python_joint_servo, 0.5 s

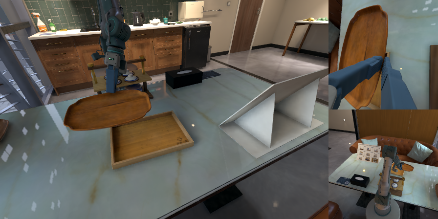R joints 22 18 117 -44 30 -37, 506 -283 902, 20 -45 -87, -73 52 -44, 4. Torso joints 56. Base. Camera 1059 -513 1187, -60 57 -56, 71 71 -3
arm.servo_j([0.382, 0.314, 2.043, -0.767, 0.519, -0.646])
arm.gripper.move(0.004)
torso.move(0.056)
base.move(0.000, 0.000, 0.000)

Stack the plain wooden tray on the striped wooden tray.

arm.servo_j([0.616, 0.403, 1.964, -0.814, 0.607, -0.450])
arm.gripper.move(0.000)
